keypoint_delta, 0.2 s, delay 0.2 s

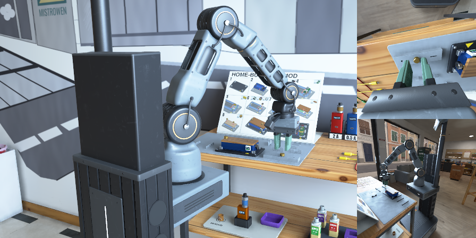R 347 378 1244, 0 100 1, -86 -1 51, 24. Base. Camera 1281, -1 21 98, 100 3 0

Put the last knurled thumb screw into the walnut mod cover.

R499510500501499501501499501 B500500500
